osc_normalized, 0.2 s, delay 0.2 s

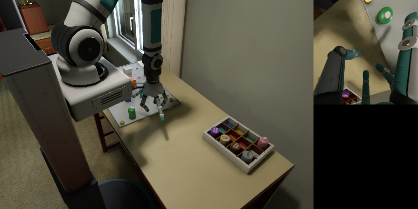R 356 35 128, 0 0 -100, 100 2 0, 54, tips 0 -35 146, 113 -36 129, 21 29 146, -20 28 146, -113 -37 129. Base. Camera -123 -594 799, 48 60 -64, 78 -62 0

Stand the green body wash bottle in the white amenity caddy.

[-0.049, 0.079, -0.003, 0.006, 0.001, -0.008, 0.31, 0.000, 0.000, 0.000, 0.000, 0.000, 0.000, 0.000, 0.000, 0.000, 0.000, 0.000, 0.000, 0.000, 0.000, 0.000, 0.000, 0.000, 0.000]
